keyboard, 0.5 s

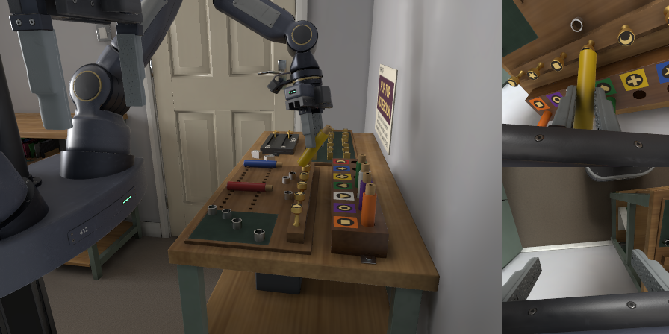R -143 44 338, 0 100 0, 22 0 98, 110. L 133 197 748, 9 94 -32, 70 17 70, 20. Base. Camera 1136, -1 32 95, 100 3 0

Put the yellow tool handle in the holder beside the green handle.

L> d83 f1 w21 k17 e11 l22 x10
